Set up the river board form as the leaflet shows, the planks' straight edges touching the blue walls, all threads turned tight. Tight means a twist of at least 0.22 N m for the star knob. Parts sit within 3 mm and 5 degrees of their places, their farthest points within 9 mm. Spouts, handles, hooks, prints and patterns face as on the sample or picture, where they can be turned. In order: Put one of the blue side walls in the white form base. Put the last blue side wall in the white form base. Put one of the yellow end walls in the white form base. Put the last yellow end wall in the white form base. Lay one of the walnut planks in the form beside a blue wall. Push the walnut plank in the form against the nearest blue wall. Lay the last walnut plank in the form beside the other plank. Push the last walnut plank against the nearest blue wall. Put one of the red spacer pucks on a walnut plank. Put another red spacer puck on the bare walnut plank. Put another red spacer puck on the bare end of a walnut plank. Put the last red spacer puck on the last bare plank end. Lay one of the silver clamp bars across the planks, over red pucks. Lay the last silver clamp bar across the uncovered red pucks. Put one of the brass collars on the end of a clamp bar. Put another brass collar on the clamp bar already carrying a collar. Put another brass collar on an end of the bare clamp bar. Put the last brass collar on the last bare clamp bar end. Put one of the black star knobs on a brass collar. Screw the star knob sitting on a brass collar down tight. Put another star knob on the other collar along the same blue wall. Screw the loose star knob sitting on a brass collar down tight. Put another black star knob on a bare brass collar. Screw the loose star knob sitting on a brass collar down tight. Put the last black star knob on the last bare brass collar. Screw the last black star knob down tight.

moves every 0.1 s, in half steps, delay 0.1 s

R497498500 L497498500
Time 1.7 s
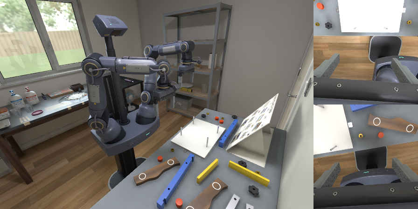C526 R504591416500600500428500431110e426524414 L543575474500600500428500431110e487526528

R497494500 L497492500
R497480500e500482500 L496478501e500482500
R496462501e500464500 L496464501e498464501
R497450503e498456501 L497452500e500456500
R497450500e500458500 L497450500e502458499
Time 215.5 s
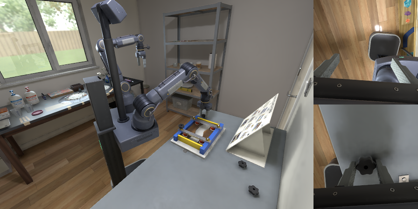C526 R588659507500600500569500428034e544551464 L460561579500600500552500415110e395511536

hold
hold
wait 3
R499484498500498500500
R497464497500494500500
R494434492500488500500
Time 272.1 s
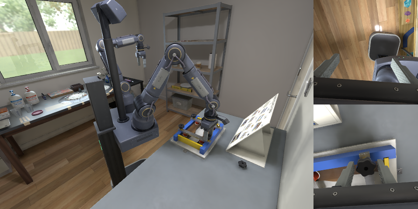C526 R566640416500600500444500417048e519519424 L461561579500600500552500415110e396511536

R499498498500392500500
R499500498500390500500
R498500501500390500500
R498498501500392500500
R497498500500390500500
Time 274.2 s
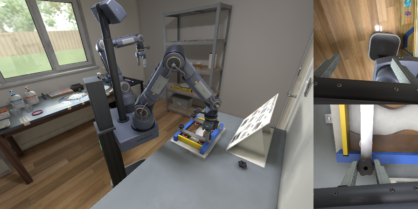C526 R566640416499600500558501582034e516522407 L460561579500600500552500415110e396511536

hold
R499498498500536497500
R499498498499574498500
R500498500500594500500
R500498500499604498500
R500498500499608498500
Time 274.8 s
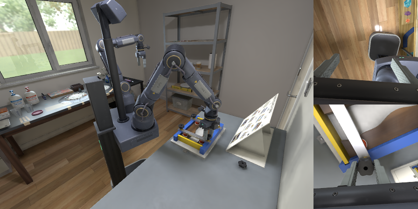C526 R566640416499600500596500529034e517521410 L460561579500600500552500415110e396511536

R500498500500610500500
R500498500499612498500
R500498500499610498500
R500498500500608500500
R500498500500608500500
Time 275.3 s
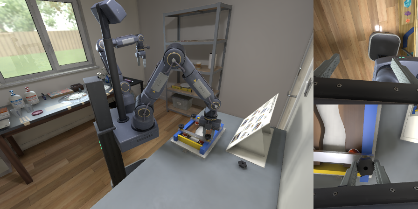C526 R566640416500600501565501424034e518520415 L460561579500600500552500415110e396511536

R500498500500612500500
R500498500500610500500
R500498500500610500500
R500498500500610500500e507498533
R500498500500610500500
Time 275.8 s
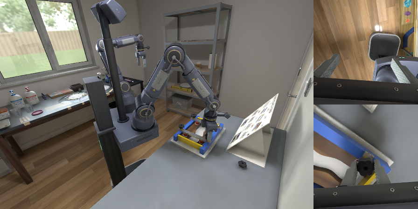C526 R566640416500600500477500403034e519519422 L460561579500600500552500415110e396511536

R500498500500610500500
R500498500500610500500
R499498498500610500500
R499498498500608500500
R499498498500610500500
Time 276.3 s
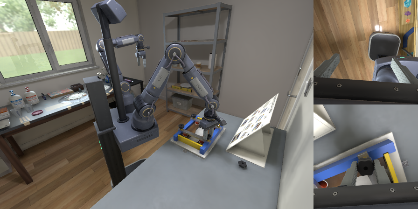C526 R566640416501600500405500469034e520519430 L460561579500600500552500415110e396511536

R499498498501612502500
R499498498501610502500
R499498498500612500500
R499498498500610500500
R499498498500598500500
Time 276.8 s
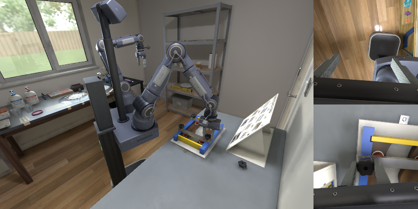C526 R566640416500600500426500567034e523521442 L461561579500600500552500415110e396511536

R499498498500584500514
R499498498500550500500
hold
hold
R497500500
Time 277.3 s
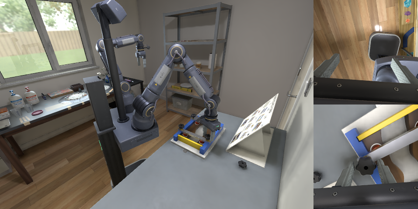C526 R566640416500600499458501591048e524523447 L460561579500600500552500415110e396511536

hold
hold
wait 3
R499498498500468500500
R499498498500432500500
R497500500502410499500
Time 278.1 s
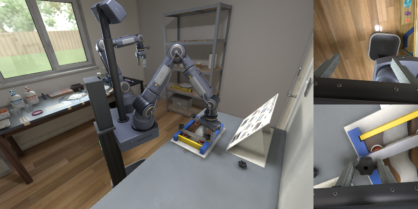C526 R566640416500600499437500578048e524522444 L460561579500600500552500415110e396511536

R497500500500396500500
R497498500500392500500
R500498500501392502500
R499498498500388500500
R499498498500390500500
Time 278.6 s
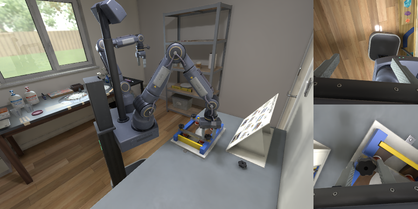C526 R566640416500600500401500487048e521519432 L461561579500600500552500415110e396511536

R497498500500392500500
R497498500500392500500
R497498500500392500500
R497500500500392500500
R499500498500392500500
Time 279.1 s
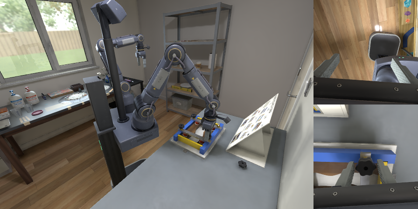C526 R566640416500600500461500408048e519519423 L461561579500600500552500415110e396511536

R499498498500392500500
R498498501500392500500
R498498501500390500500
R497498500500390500500
R499498498500390500500
